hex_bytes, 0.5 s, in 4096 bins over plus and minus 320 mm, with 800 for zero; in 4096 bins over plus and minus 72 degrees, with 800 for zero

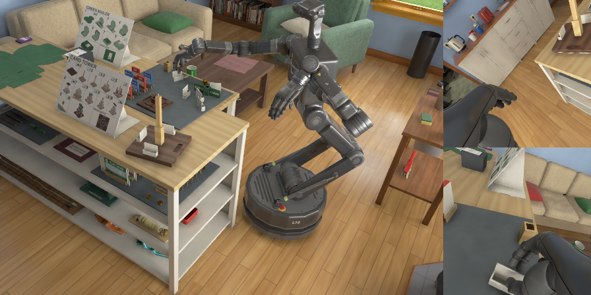R -186 1115 2208, -25 95 -18, -59 0 81, 16, tips 15 31 124, 24 62 125, 6 63 125, -10 40 66, -22 39 60. L 312 890 1450, 0 100 0, 79 0 61, 96, tips 15 12 123, 21 -106 124, 4 -106 125, -13 -107 122, -28 -104 102. Base. Camera 1183, 4 60 80, 100 -7 0

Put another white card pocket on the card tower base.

7F980581C800800800E8680081A8007FA7E17FE8007E0800800800800800800800800800800800800800000800800800800800800800800800800800800800800800800800800
